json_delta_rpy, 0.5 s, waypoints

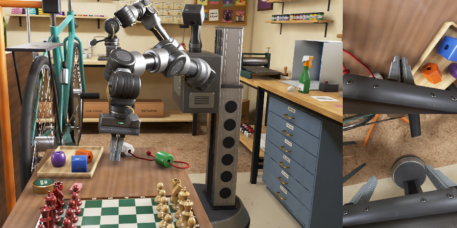R 455 41 177, 0 0 -100, 0 -100 0, 110. L 433 809 22, 13 2 -99, 98 14 13, 5. Camera 422 1855 393, -14 -96 -23, -99 13 3

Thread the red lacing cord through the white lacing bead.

{"right": {"position": {"x": 0.0, "y": 0.1, "z": -0.1}}, "left": {"position": {"x": 0.3, "y": 1.7, "z": -7.5}, "rotation": {"roll": 0.1, "pitch": -0.1, "yaw": -0.2}, "grip": 0.00}}
